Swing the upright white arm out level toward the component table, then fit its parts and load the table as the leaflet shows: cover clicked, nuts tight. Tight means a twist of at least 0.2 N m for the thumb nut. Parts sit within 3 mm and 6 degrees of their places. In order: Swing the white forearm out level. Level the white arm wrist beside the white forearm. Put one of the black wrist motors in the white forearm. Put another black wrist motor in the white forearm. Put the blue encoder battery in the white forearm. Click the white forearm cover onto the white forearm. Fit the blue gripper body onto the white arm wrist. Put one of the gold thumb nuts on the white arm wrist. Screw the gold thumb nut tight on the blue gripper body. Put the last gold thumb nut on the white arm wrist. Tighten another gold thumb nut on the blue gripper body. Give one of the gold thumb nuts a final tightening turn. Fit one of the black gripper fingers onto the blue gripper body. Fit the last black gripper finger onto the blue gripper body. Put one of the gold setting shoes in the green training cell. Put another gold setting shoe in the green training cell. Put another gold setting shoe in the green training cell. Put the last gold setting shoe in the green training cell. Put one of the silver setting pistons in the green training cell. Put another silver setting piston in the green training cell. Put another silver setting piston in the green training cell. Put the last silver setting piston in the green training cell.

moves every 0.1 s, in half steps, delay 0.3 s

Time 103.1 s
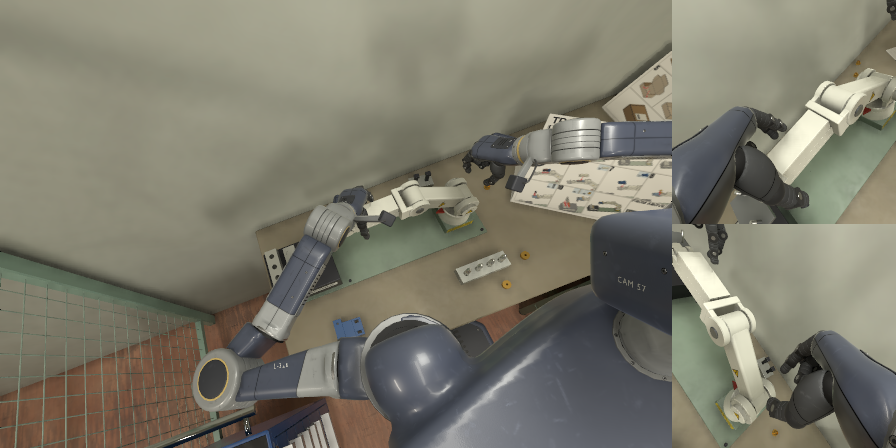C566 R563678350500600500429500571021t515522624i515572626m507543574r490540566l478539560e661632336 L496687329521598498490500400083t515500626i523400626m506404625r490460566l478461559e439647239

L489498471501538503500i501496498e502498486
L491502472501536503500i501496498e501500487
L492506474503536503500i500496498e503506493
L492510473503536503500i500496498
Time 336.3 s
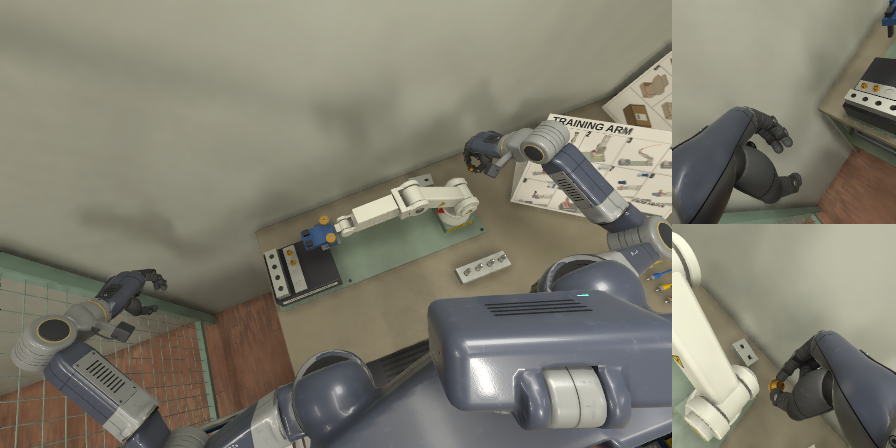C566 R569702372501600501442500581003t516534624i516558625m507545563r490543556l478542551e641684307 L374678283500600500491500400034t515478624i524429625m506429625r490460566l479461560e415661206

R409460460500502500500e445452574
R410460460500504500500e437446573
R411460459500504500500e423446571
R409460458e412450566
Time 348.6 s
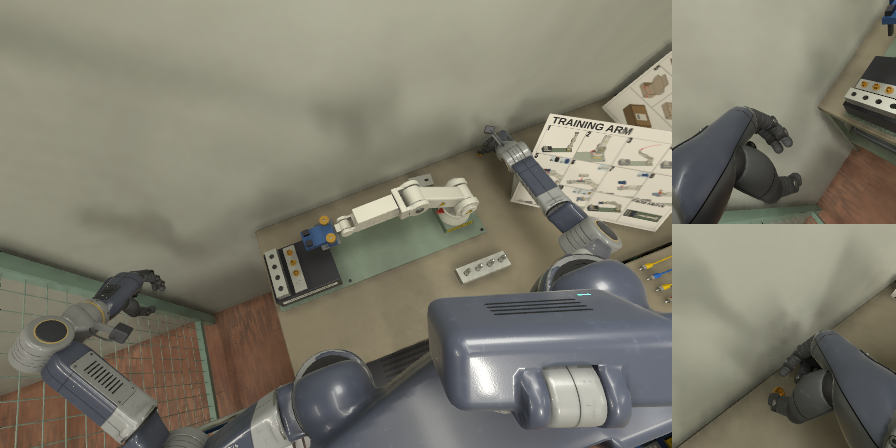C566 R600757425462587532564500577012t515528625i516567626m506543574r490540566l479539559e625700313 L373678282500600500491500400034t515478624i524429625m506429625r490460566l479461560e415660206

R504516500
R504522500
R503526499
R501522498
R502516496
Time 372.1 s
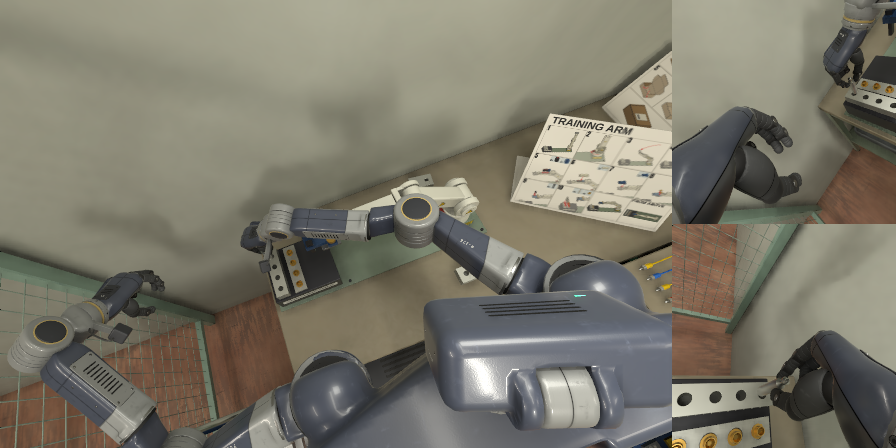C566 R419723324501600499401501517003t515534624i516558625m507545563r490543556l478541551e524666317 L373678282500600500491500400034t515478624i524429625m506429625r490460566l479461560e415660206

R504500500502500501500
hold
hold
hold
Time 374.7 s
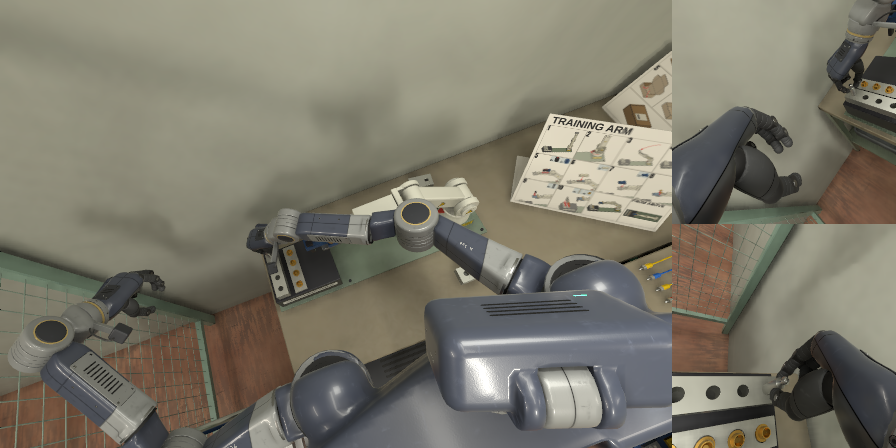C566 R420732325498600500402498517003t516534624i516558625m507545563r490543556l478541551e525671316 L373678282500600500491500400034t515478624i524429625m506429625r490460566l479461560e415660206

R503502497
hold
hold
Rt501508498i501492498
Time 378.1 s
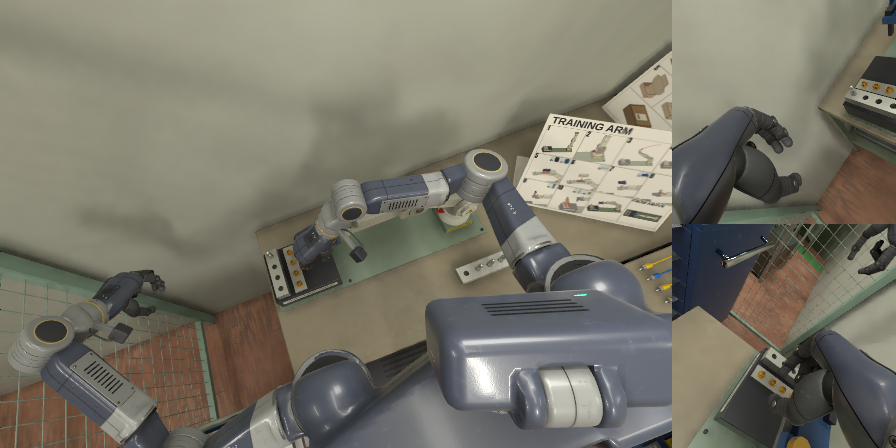C566 R469702307499600499411498454014t515527624i515567626m506544574r490540566l479539560e567669343 L373678282500600500491500400034t515478624i524429625m506429625r490460566l479461560e415660206

R607526490501476498500e586530492
R605532496501476498500e586534483
R604536498500476500500e592536475
R603540500500476500500e589534467
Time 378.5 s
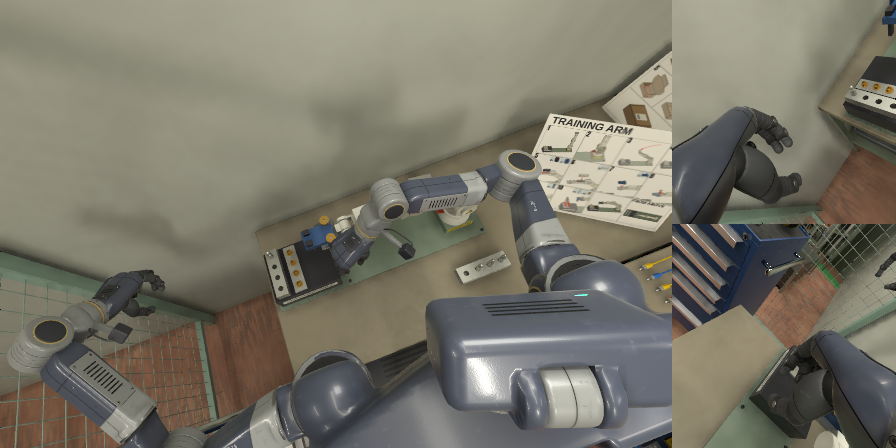C566 R492706304499600499419499441014t515527624i515567626m506544574r490540566l479539560e587674343 L373678282500600500491500400034t515478624i524429625m506429625r490460566l479461560e415660206

R601542499499476497500e587532462
R601542499499476497500e583528456
R602542501500476500500e584522448
R601542503500474500500e582516444
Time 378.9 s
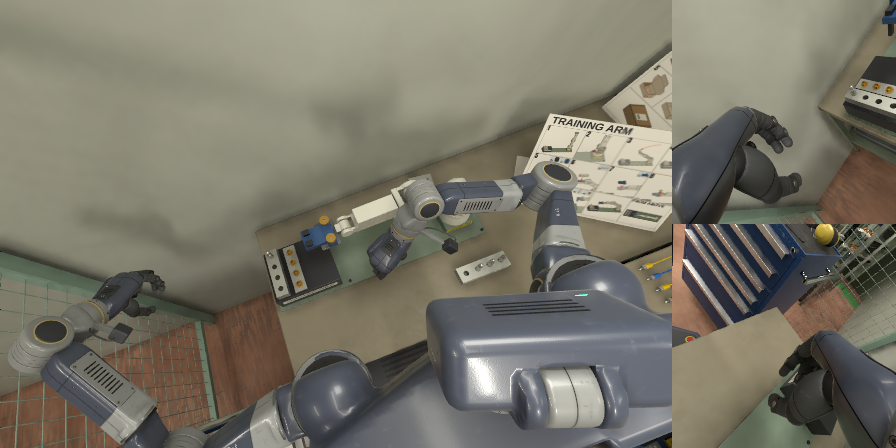C566 R515714304499600500431499428014t515527624i515567626m506544574r490540566l479539560e607682336 L373678282500600500491500400034t515478624i524429625m506429625r490460566l479461560e415660206

R600544507501474498500e573510443
R599546513501474498500e567504442
R597548519500474500500e559498445 L503498499
R595550522500474500500
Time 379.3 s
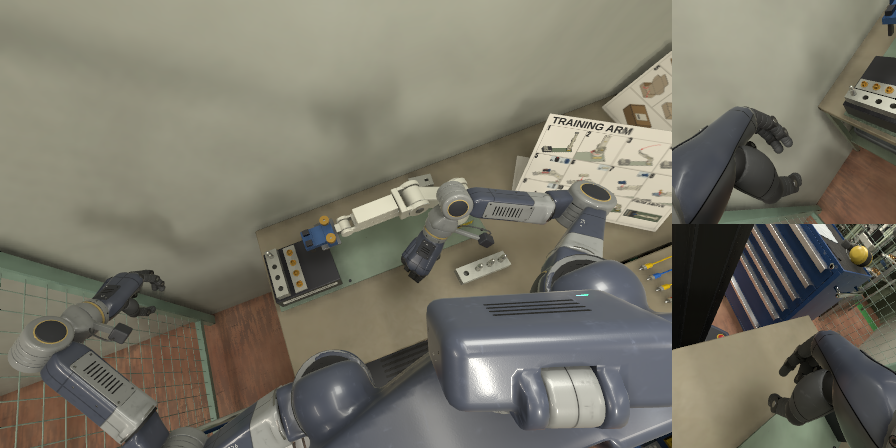C566 R536723305499600500445499416014t515527624i515567626m506544574r490540566l479539560e625686324 L373678282500600500491500400034t515478624i524429625m506429625r490460566l479461560e415660206

R596550525501474498500
R594548524499474497500
R590548524499476497500e528482471
R584544522501478498500
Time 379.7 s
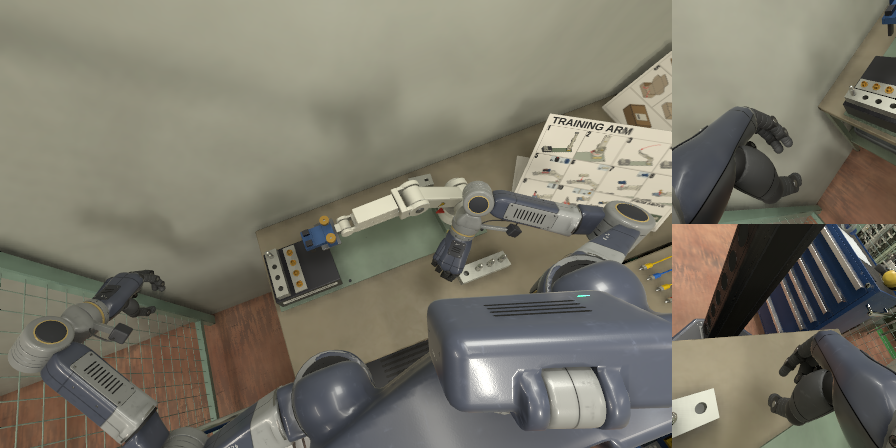C566 R554732309499600500460499408014t515527624i515567626m506544574r490540566l479539560e635686314 L373678282500600500491500400034t515478624i524429625m506429625r490460566l479461560e415660206

R564534518501482498500
R542522510501488498500
R520510504
R506502501
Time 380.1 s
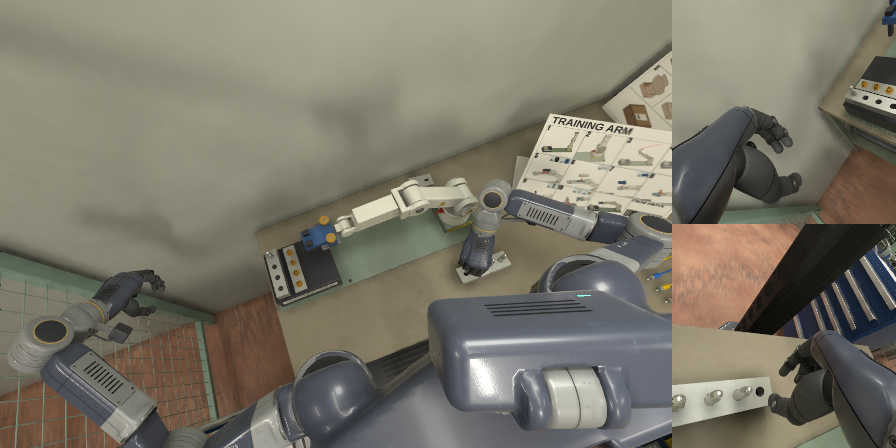C566 R573742314499600500477500403014t515527624i515567626m506544574r490540566l479539560e642683306 L373678282500600500491500400034t515478624i524429625m506429625r490460566l479461560e415660206

R503500499500500500500
hold
hold
hold
hold
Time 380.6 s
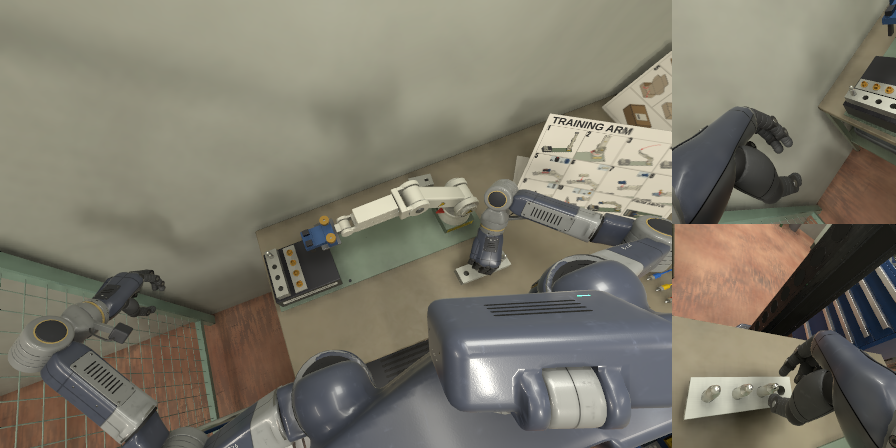C566 R579746315500600500482500402014t515527624i515567626m506544574r490540566l479539560e644682305 L373678282500600500491500400034t515478624i524429625m506429625r490460566l479461560e415660206

R498500499
R496500498
hold
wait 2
R501508498
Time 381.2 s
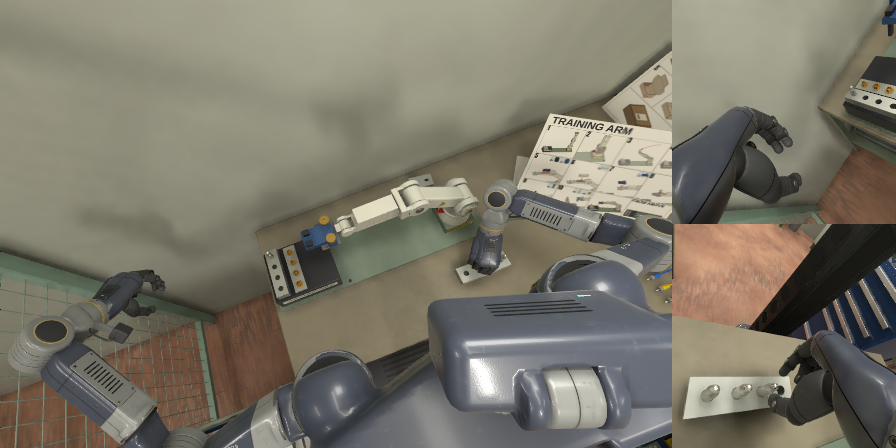C566 R578746315500600500482500402014t515527624i515567626m506544574r490540566l479539560e643682305 L373678282500600500491500400034t515478624i524429625m506429625r490460566l479461560e415660206

R501518498
R501526498
R501528498
R503524499
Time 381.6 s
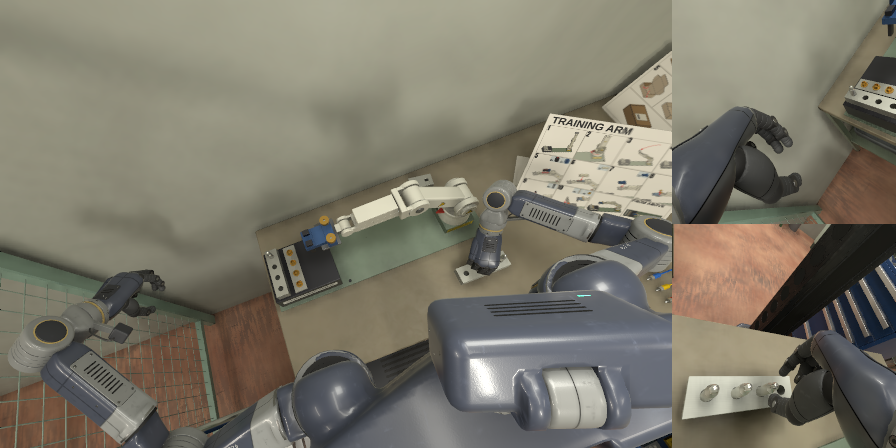C566 R578747315500600500482500402014t515527624i515567626m506544574r490540566l479539560e643683305 L373678282500600500491500400034t515478624i524429625m506429625r490460566l479461560e415660206

R503518499
hold
R501502498
Rt500504500i500495500
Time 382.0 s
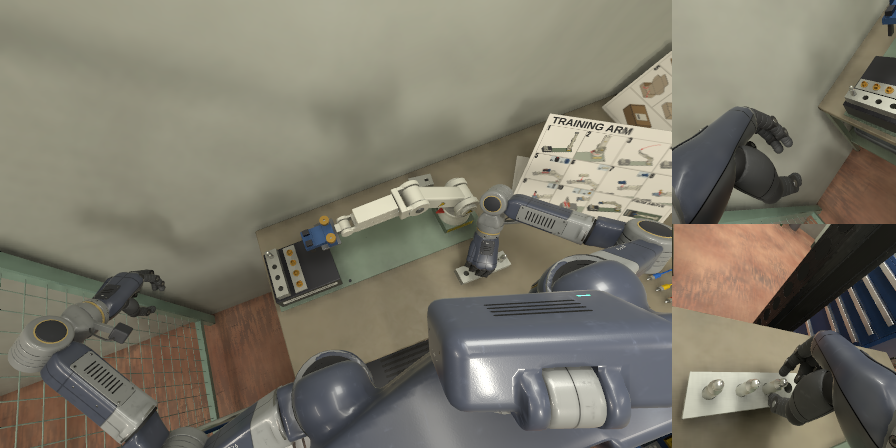C566 R578753315500600500482500402014t515527624i515567626m506544574r490540566l479539560e642685305 L373678282500600500491500400034t515478624i524429625m506429625r490460566l479461560e415660206

Rt500505500i500494500
Ri500494500
Rt500504500i501494500
Rt500504500i501494500
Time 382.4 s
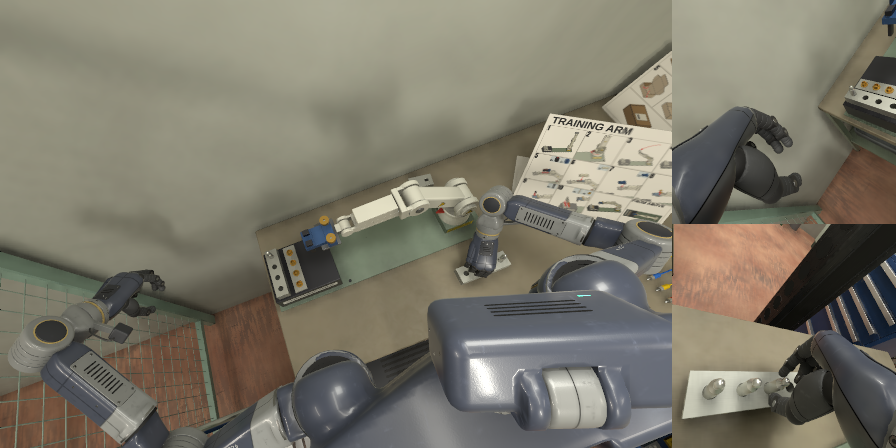C566 R578753315500600500482500402009t515530624i515564626m506544574r490540566l479539560e642686305 L373678282500600500491500400034t515478624i524429625m506429625r490460566l479461560e415660206

Rt500504500i501494500
Rt500503499i500496498
Rt501507498i501492497m500500498r500500498l500500498
Rt501512496i502488495m500500497r500500497l501500497
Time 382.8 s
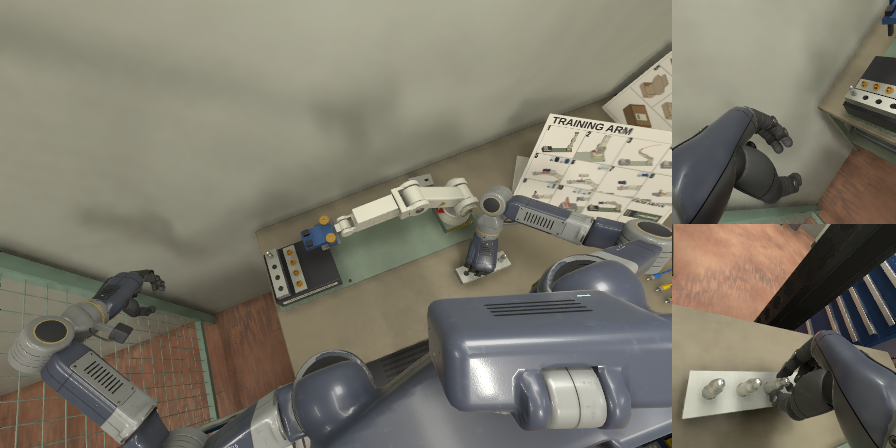C566 R578753315500600500482500402004t515532625i516559626m506544574r490540566l479539560e642686305 L373678282500600500491500400034t515478624i524429625m506429625r490460566l479461560e415660206

Ri502489496m500500497
Rt501512496i502488496m500500497r500500497l501501497
Rm500500497r500500497
Rm500500497r500500497l500500498
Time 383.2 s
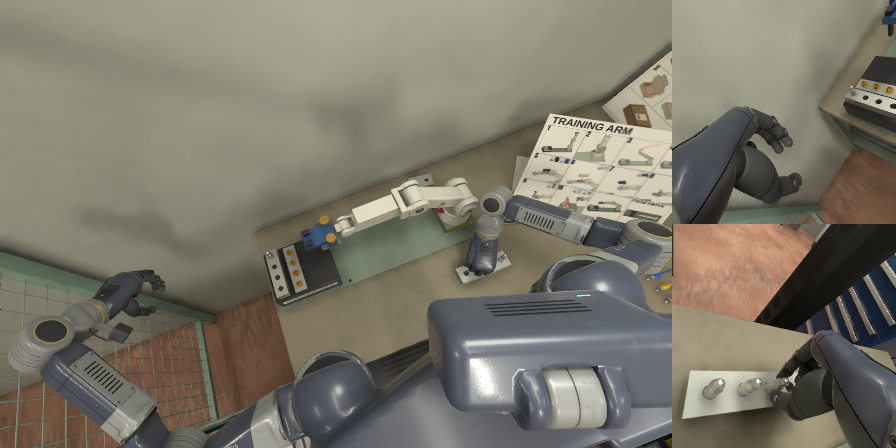C566 R578753315500600500482500402003t515533624i516558625m506544572r490540563l479539557e642686305 L373678282500600500491500400034t515478624i524429625m506429625r490460566l479461560e415660206

Rm500500497r500500497l500500498
hold
R503498499m500500497r500501497l500501498
R503490499
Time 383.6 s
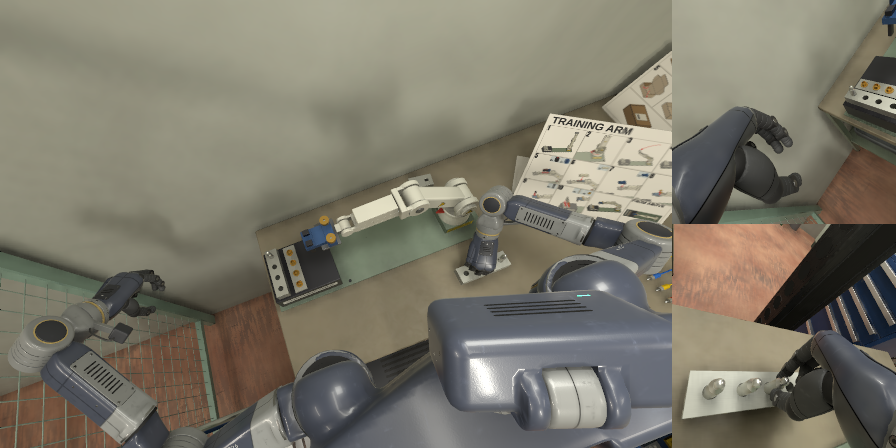C566 R578753315500600500482500402003t515533624i516558626m506544568r490540560l479540554e642686305 L373678282500600500491500400034t515478624i524429625m506429625r490460566l479461560e415660206

R500478500m500500497l500501498
R498464499r499501499
R495452498500502500500e505480509
R476446494500508500500e501484513
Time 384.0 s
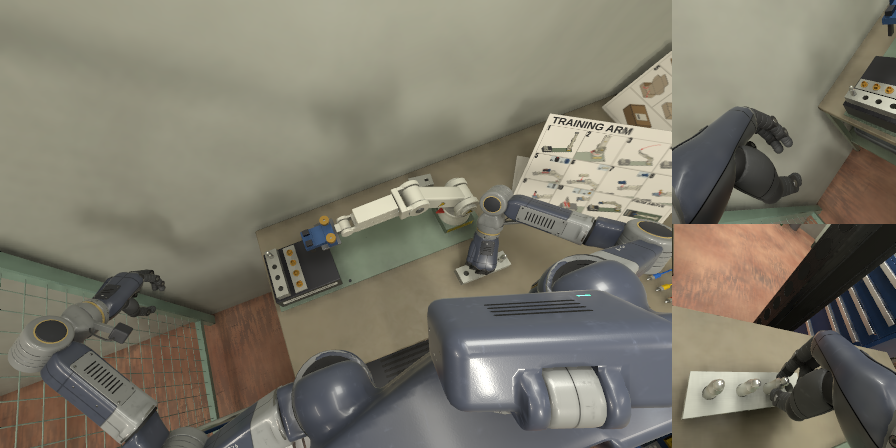C566 R578751315500600500482500402003t515533624i516558626m507544565r491541557l479541552e642685305 L373678282500600500491500400034t515478624i524429625m506429625r490460566l479461560e415660206

R452448490501514503500m500501499r500502499l500501500e492496518
R428454484501522503500e480510526
R413458479501528503500e470516533
R405460478501530503500e461518538
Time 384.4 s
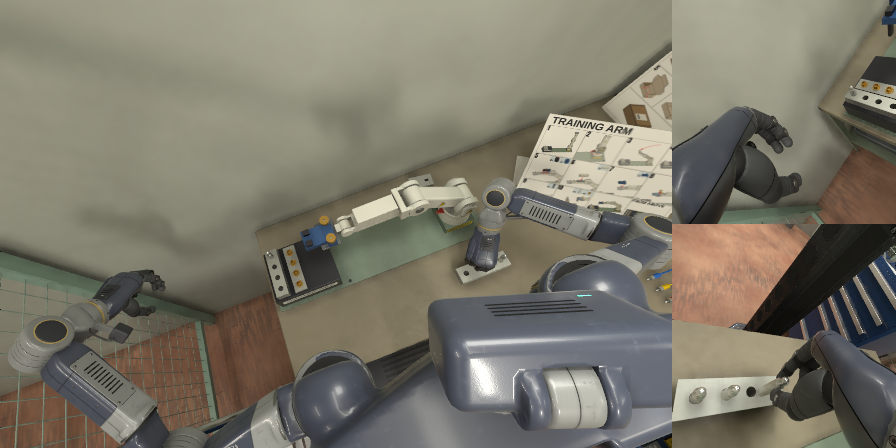C566 R574741315500600500478500402003t515533624i516558626m507544564r490542556l478541551e643682306 L373678282500600500491500400034t515478624i524429625m506429625r490460566l479461560e415660206

R403460477501530503500e457516542
R403460477500530504500e451514546
R402462479500530504500e446512548
R401462480501532503500e438506551
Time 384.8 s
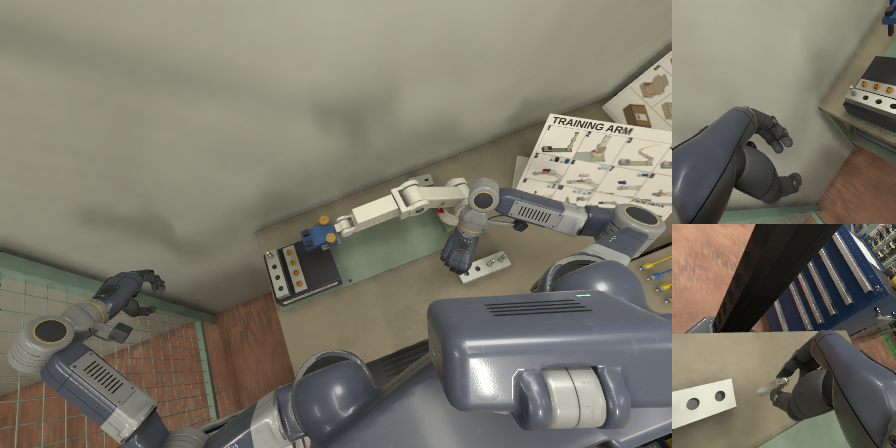C566 R552731310499600501457501410003t515533624i516558626m507545563r490543556l478542551e634685316 L373678282500600500491500400034t515478624i524429625m506429625r490460566l479461560e415660206

R401464480501534503500e431500553
R401466482501536503500
R400466484501536503500
R400466484502536501500
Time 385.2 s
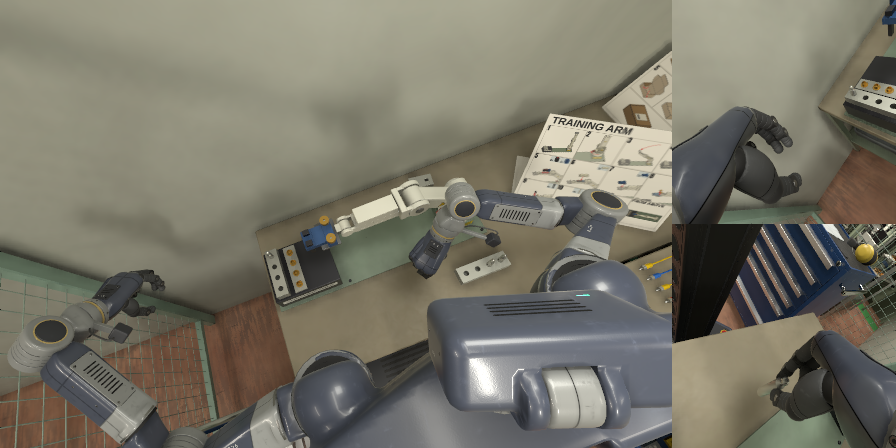C566 R530723306498600502437500423003t515533624i516558626m507545563r490543556l478542551e620686327 L373678282500600500491500400034t515478624i524429625m506429625r490460566l479461560e415660206

R400468484502536501500e404476545
R399468486501536503500e401472537
R398470488503536503500e396472528
R398472494503536503500e393472518
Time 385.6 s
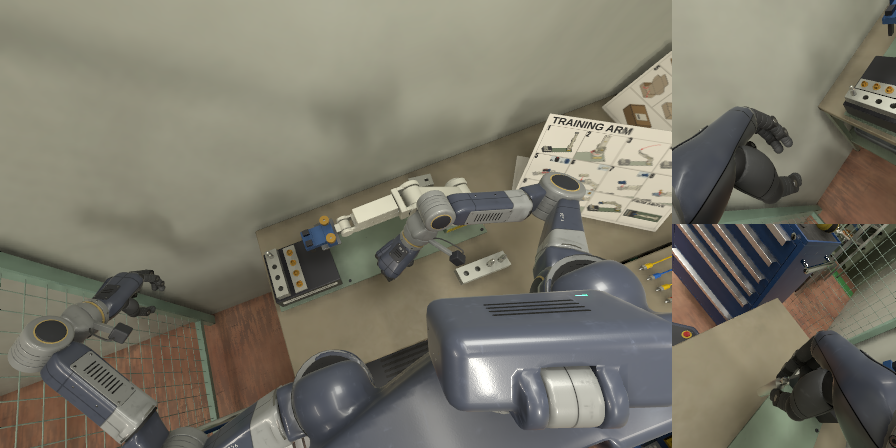C566 R508716302499600503418501442003t515533624i516558626m507545563r490543556l478542551e600683338 L373678282500600500491500400034t515478624i524429625m506429625r490460566l479461560e415660206

R394476501501536503500e395470510
R395480506502536501500
R396480509502536501500
R395482510503536503500
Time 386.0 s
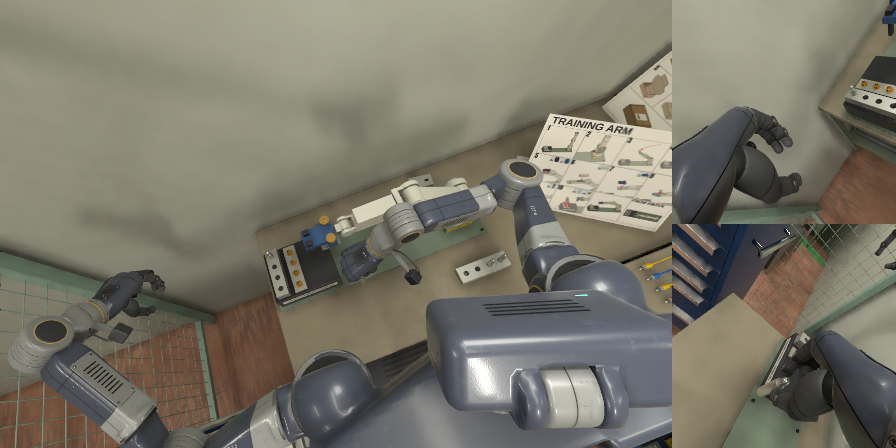C566 R488710300499600504407500462003t515533624i516558626m507545563r490543556l478542551e583678342 L373678282500600500491500400034t515478624i524429625m506429625r490460566l479461560e415660206

R396484513503536503500
R400496519502538501500e412472472
R404512525500538500500
R406526535499536502500
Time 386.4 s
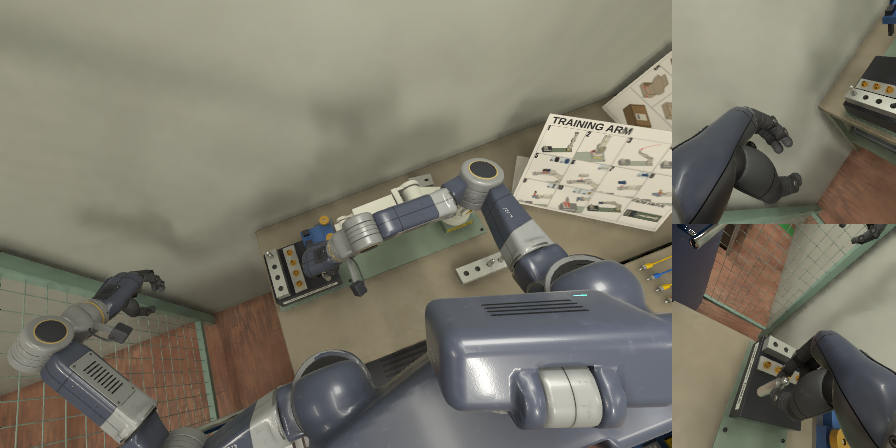C566 R462706302500600504400500491003t515533624i516558626m507545563r490543556l478542551e555672339 L373678282500600500491500400034t515478624i524429625m506429625r490460566l479461560e415660206

R410538541499536502500
R413546544499536502500
R417546544499536502500
R431546537501530503500
